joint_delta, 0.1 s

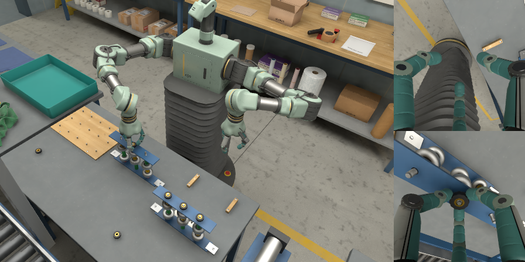R joints 103 16 -104 83 -107 98 126, 542 -48 167, 0 0 -100, 3 100 0, 24, tips 0 -20 146, 17 10 146, -18 10 146. L joints 111 68 -94 124 -117 122 9, 376 332 238, 0 0 -100, 100 -9 0, 60, tips 0 37 146, 33 -19 146, -33 -19 147. Torso joints 351. Base. Camera 1182 602 1136, -63 -33 -70, -51 86 5

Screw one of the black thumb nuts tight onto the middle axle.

R486503525500472527837487t500499500i501500500m499500500 L500500500500500500500501t500500500i500500500m500500500 B500500500
